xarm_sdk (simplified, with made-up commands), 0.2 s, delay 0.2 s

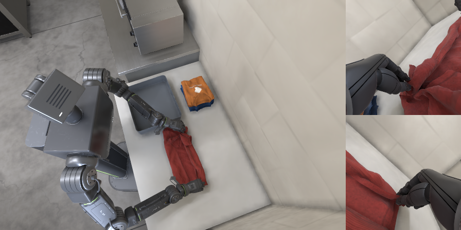R 541 -200 41, 43 14 -89, 85 28 45, 0, tips 12 33 106, 18 44 106, 2 43 106, -11 38 102, -23 40 92. L 449 104 57, 43 -9 -90, -88 18 -44, 0, tips 12 -31 106, 18 -43 106, 4 -41 106, -11 -38 103, -23 -39 92. Base. Camera 443 -279 1208, -4 40 -92, 100 -1 -5
right.set_servo_cartesian([540.9, -200.0, 40.8, 153.2, 0.0, 108.2])
right.set_gripper_position(0)
right.move_thumb(11.6, 33.2, 105.9)
right.move_index(17.8, 43.8, 105.9)
right.move_middle(1.5, 43.4, 106.3)
right.move_ring(-10.5, 38.4, 102.2)
right.move_little(-23.3, 39.7, 92.0)
left.set_servo_cartesian([448.6, 103.9, 57.1, -153.7, -0.1, -101.9])
left.set_gripper_position(0)
left.move_thumb(11.6, -31.3, 105.6)
left.move_index(18.3, -42.9, 105.8)
left.move_middle(3.8, -41.5, 106.4)
left.move_ring(-10.6, -38.4, 102.6)
left.move_little(-23.1, -39.4, 91.6)
base.move(0.0, 0.0, 0.0)

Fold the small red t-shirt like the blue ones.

right.set_servo_cartesian([530.2, -202.9, 32.3, 151.7, 0.1, 108.2])
right.set_gripper_position(4)
right.move_thumb(15.6, 60.8, 93.1)
right.move_index(16.2, 28.4, 99.7)
right.move_middle(3.6, 34.8, 101.8)
right.move_ring(-10.4, 38.9, 102.4)
left.set_servo_cartesian([438.0, 100.9, 47.8, -152.2, 0.1, -101.9])
left.set_gripper_position(4)
left.move_thumb(15.1, -58.8, 93.7)
left.move_index(15.5, -27.7, 98.7)
left.move_middle(4.0, -32.8, 101.9)
